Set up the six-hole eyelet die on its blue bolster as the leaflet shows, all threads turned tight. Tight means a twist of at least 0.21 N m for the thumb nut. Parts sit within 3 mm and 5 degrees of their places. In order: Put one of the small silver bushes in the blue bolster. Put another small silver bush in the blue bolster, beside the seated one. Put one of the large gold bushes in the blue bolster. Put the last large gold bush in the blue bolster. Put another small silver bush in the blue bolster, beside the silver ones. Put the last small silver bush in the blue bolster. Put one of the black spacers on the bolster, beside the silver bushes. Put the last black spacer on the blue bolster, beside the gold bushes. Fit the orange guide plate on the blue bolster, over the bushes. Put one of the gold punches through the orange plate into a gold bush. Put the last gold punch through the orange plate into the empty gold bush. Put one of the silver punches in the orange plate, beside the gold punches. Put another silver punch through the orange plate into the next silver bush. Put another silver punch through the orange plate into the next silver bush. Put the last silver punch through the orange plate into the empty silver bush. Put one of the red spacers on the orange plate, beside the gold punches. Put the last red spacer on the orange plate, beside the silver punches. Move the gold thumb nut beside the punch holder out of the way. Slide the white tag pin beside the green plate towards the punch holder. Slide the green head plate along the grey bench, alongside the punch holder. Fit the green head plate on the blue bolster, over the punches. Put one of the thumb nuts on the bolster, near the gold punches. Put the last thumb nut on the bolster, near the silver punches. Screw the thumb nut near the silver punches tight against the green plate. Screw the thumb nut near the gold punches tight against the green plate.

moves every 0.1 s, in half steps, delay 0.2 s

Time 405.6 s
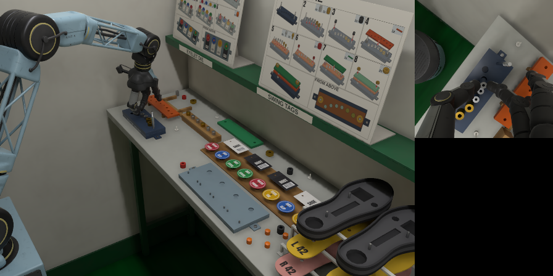C530 R435680614482597515539493592011t500481675i530597676m500515678r470606672e391578509

R495500505
hold
R500502500
hold
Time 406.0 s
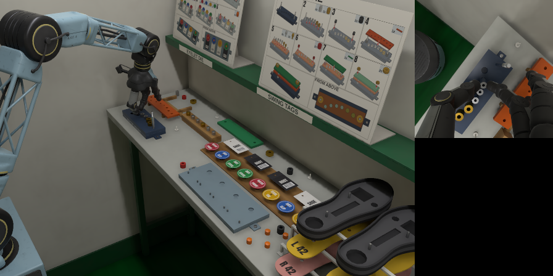C530 R435680614482597515539493592011t500481675i530597676m500515678r470606672e392578509

R500504500
R500504500
R500504500498500498500
R498502500497500495500
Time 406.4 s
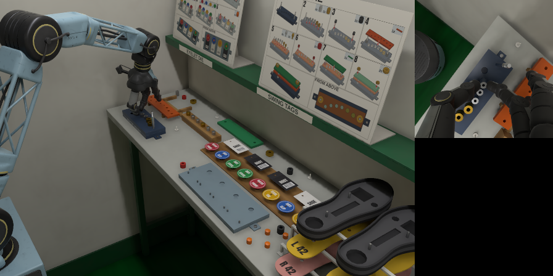C530 R435681614482597515539493592011t500481675i530597676m500515678r470606672e392578509

R496500501496500489500
R493500503493500482500
R491500502491500476500
R489502504489500473500
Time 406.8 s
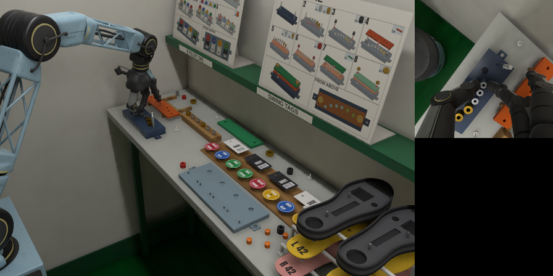C530 R435682614487598513538493592011t500481675i530597676m500515678r470606672e391578509

R491500502492500478500
hold
hold
hold
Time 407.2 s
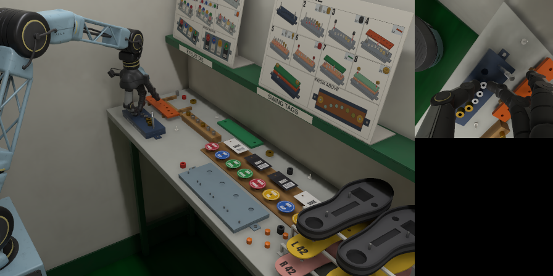C530 R433682615502600507538493592011t500481675i530597676m500515678r470606672e384577511

Rt500506498i500500499m500492497
hold
R500500500
Ri500498501
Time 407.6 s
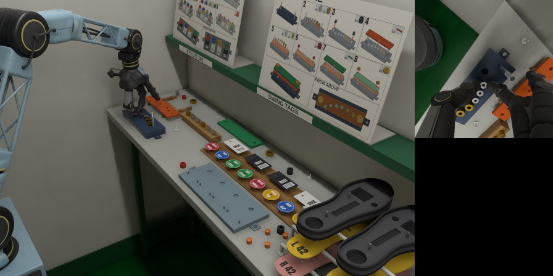C530 R433682615503600506538493592011t500481675i530597676m500515678r470606672e384577511

hold
Rt500503499i500499500m500496499r500501499
Rt500499500i500501499m500500501r500501500
R500498500m500501500r500501500
Rt500499500
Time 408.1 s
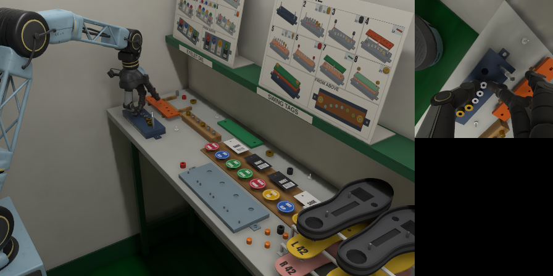C530 R433682615503600506537493592011t500481675i530595676m500515678r470605672e384577511

Rt500499500m500501499
Rt500498500m500501499
Rt500496500m500504500
Ri500512494m500505500r500509494
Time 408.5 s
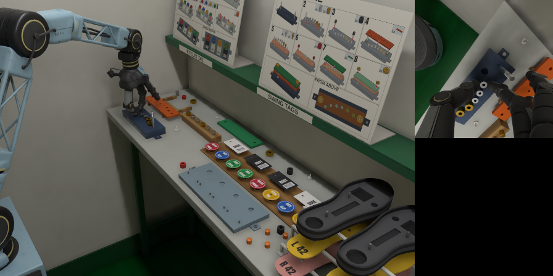C530 R433682615503600506537493592014t500479676i530596675m500517678r470606672e384577511

Rt500498500i500516491r500515489
Ri500520487r500511492
Ri500517488r500506495
R500498500i500512491r500506494
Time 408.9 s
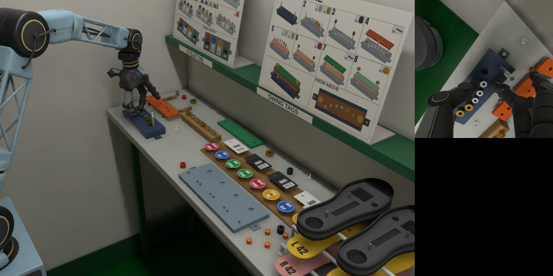C530 R433682615503600506537493592022t500476676i530606671m500521678r470612668e384577511

Rr500507493
Ri500503497r500507494
Ri500502498
hold
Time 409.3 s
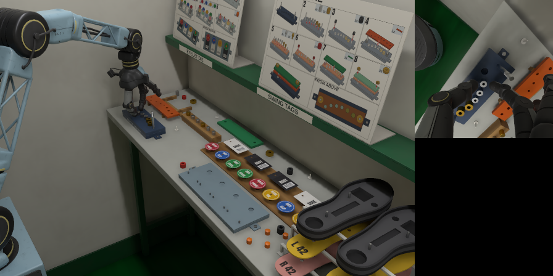C530 R433682615503600506537493592023t500476676i530622659m500522678r470620660e384577511

Ri500501499
R502488500
R507472504500502500500
R522468523501514504500
R538478551505532513500
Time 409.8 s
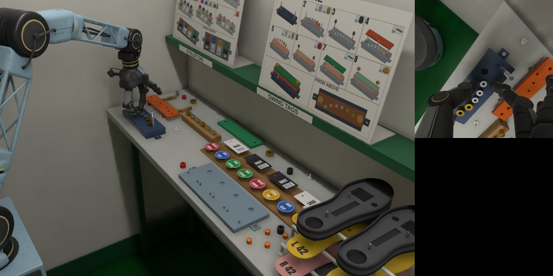C530 R433681615503600506537493592023t500476676i530624657m500522678r470625657e384577511

R538494553505532513500
R523498529503518507500
hold
R500498500502500500500
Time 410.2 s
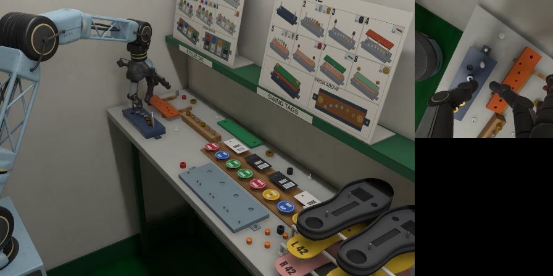C530 R440677623498600508552494585023t500476676i530624657m500522678r470625657e388582517

hold
Rt500499500i500499502m500501500r500502499
Ri500490508
Ri500488509
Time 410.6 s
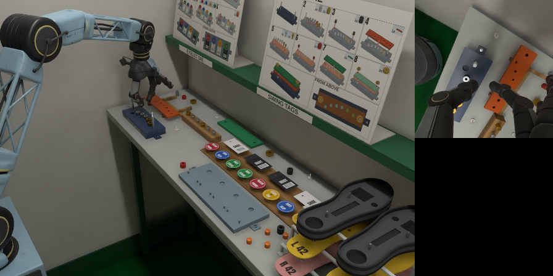C530 R440676624497600509554494584023t500476676i530624657m500522678r470625657e389582517

Ri500488509r500501499
Ri500487508
Ri500487508
Ri500487508
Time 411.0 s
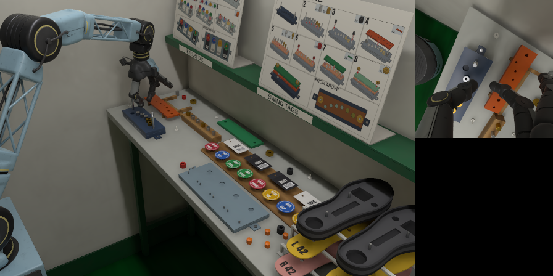C530 R440676624497600509554494584024t500475676i530614665m500523678r470626656e389582517

Ri500486507
Ri500486506
Ri500486506
Ri500486505
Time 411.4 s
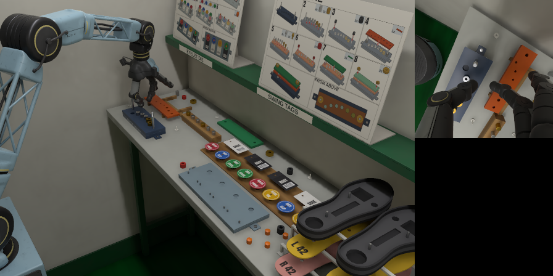C530 R440676624497600509554494584024t500475676i530598675m500523678r470627655e389582517

Ri500486505
Ri500485504
Ri500485503
R508500518503516505500i500485503
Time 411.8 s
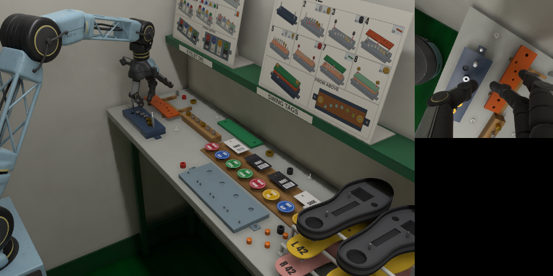C530 R440676624497600509554494584024t500475676i530581681m500523678r470627655e389582517

R522500550509542514500i500485502
R534504570516558520500i500485502
R534504572520564521500i500485501
R530500570525564519500i500485500
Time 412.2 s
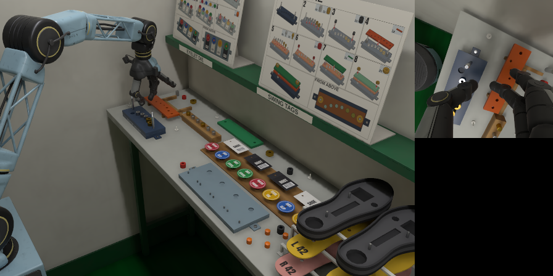C530 R442676628495599513564494576024t500475676i530563685m500523678r470627655e391585520

R528500569525564516500i500485500
R528500571528564512500i500485499
R526500573529564508500i500485499
R527502575527560506500i500486498e496504507
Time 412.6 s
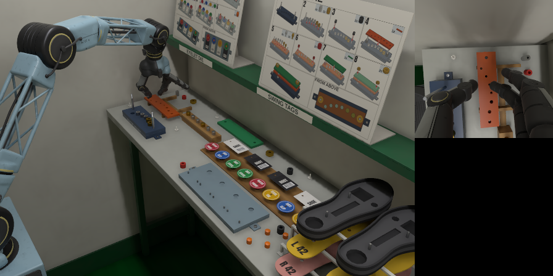C530 R449677643491595530592496540025t500475676i530545686m500523678r470627655e395590525

R525504575526554501500i500486497e500510512
R519502565520540500500i500489497e503512513
R512502551515526499500i500491497e501514516
R508502532i500493497
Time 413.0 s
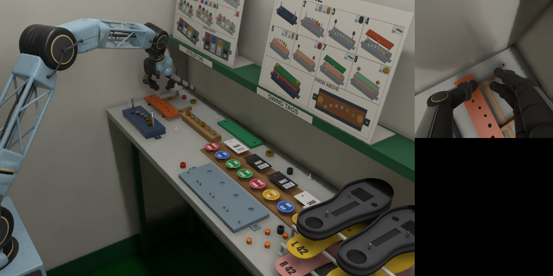C530 R454677656501589545600498503025t500475676i530530684m500523678r470627655e395592528

R501500513504504499500i500495497
R500498502502502498500i500495497
hold
hold
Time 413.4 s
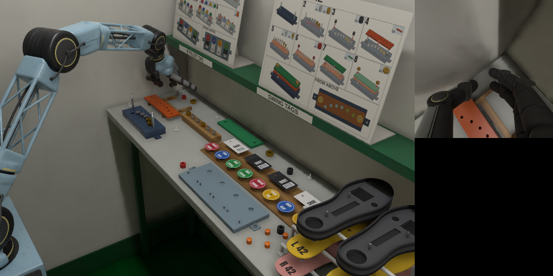C530 R456677666509585551599498487025t500475676i530518680m500523678r470627655e395595531

R500502498r500502498
R498512498502500498500
R502524500504500499500
R522530513
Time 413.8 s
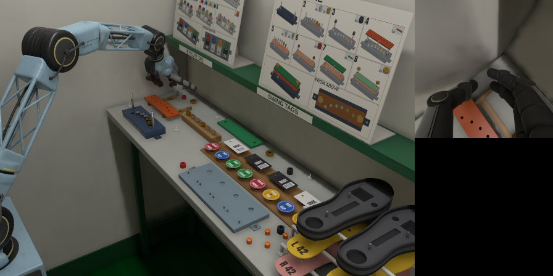C530 R456677666510585552599497486025t500475676i530515678m500523678r470627655e395594531

R542526525
R545518530498500500500
R532508523496500501500
R518500512
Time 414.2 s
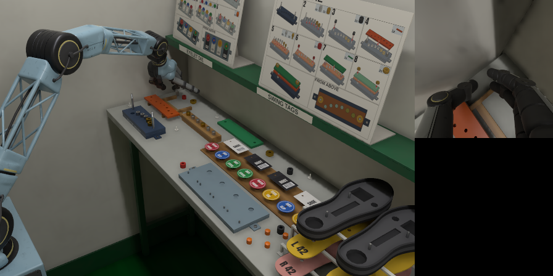C530 R460682668510584553599497486025t500475676i530515678m500523678r470628653e398598533

R507500504500500500500
hold
hold
hold
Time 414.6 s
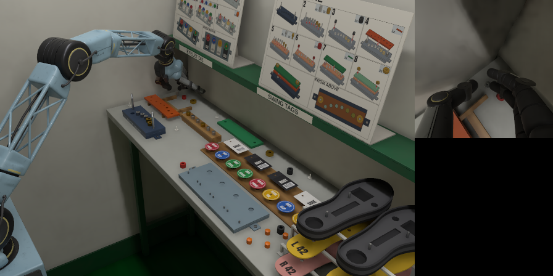C530 R465684671510585551599497486025t500475676i530515678m500523678r470629653e401604537

hold
hold
hold
R510504500
R520508502
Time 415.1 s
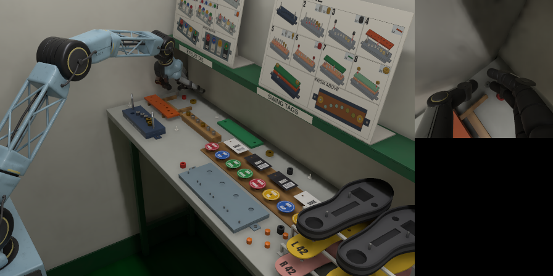C530 R465683671510585552599497486025t500475676i530515678m500523678r470629653e401603537

R518514502
R506520501
R498518502
R500518500
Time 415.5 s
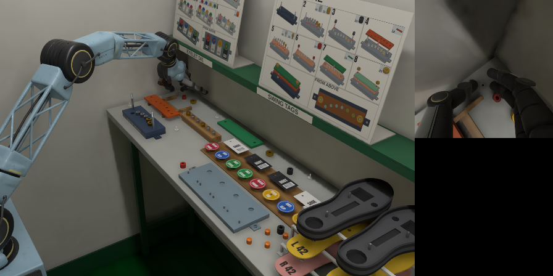C530 R468686671510585552599497486025t500475676i530515678m500523678r470629653e403605538

R500512500
R500506500
R500502500
hold
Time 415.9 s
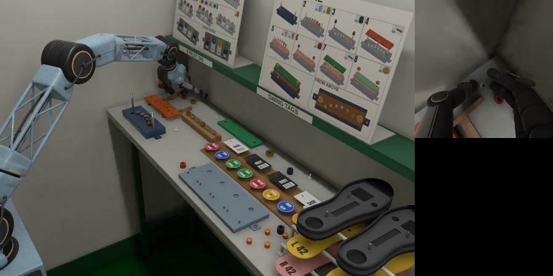C530 R468689671510585552599497486025t500475676i530515678m500523678r470629653e403606538

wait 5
Rt500508500m500494500
hold
Rt500509500m500494500
Rt500510499m500493499
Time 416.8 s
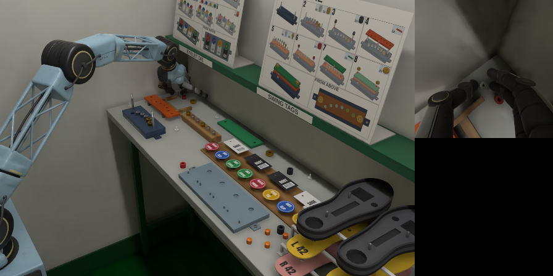C530 R468689672510585552599497486019t500478676i530515678m500520678r470629653e403606538

Rt500510498m500492498
Rt500511497
Rt500512496m500491497
Rt500513496
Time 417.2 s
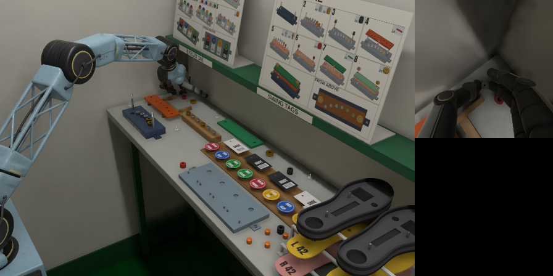C530 R468689672510585552599497486010t500485676i530515678m500518679r470629653e403606538

Rt500513495
Rt500514494
hold
hold
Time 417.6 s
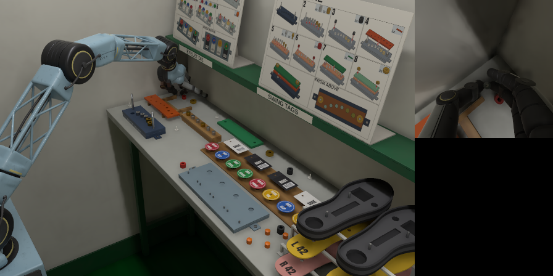C530 R467689671510585552599497486009t500489675i530515678m500522680r470629653e403606538

R500498500
R498496500
R498490498
R493484494
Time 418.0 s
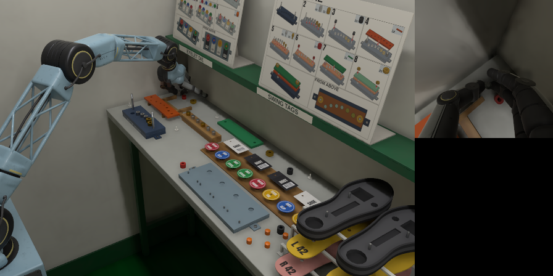C530 R467689671510585552599497486009t500491674i530515678m500523680r470629653e403606538

R481476486
R467472473
R477474444
R498484422
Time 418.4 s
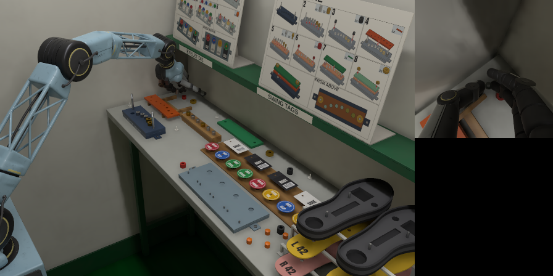C530 R465685670510585552599497486009t500491674i530515678m500524680r470629653e401604537

R529502420
R542520437
R539532459
R525528479
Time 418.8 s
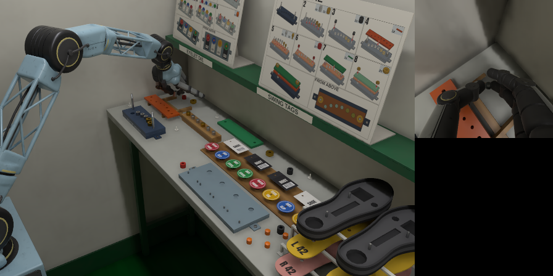C530 R466683656510585552599497486009t500491674i530515678m500524680r470629653e399593526

R509518494
R504512499
hold
hold
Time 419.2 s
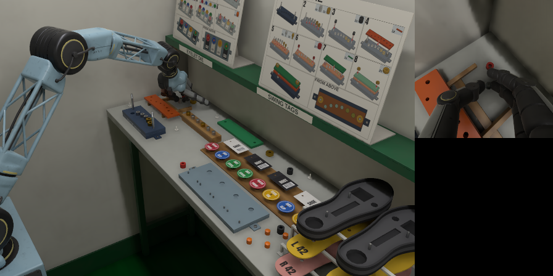C530 R470688652510585552599497486009t500491674i530515678m500524680r470629653e403593524

hold
Rt500494499m500503499
Rt500495498m500504499
Rt500495498m500504499
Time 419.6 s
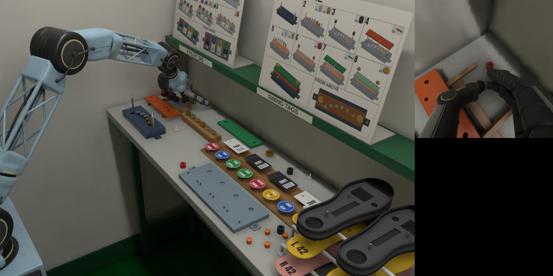C530 R470689652510585552599497486009t500491674i530515678m500524680r470629653e403593524

Rt500493499m500501498
Rt500489502m500497498
Rt500491503m500496499
Rt500493503
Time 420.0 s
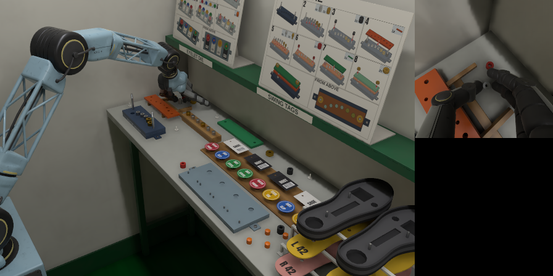C530 R470689652510585552599497486019t500485672i530515678m500527678r470629653e403593524

hold
Rm500499500
hold
Rt500499500
hold
R500496500
R500482500
R498466498502500500500
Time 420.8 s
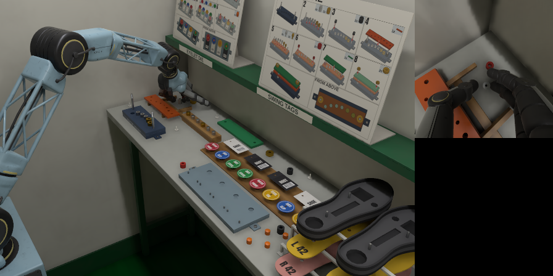C530 R470689652510585552599497486024t500476676i530515678m500523678r470629653e403593524

R497458495508500500500
R493464492517500497500
R484470488529500496500
R471474484535500497500
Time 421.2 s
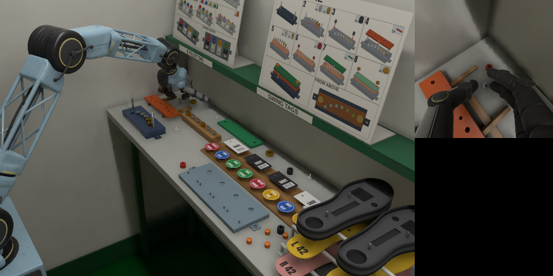C530 R470684651510584554599497486024t500476676i530515678m500523678r470629653e402591522

R469476481515500499500
R472478488483498503500e470490506
R475484495469498504500e467506532
R488494487471502504500e478508528
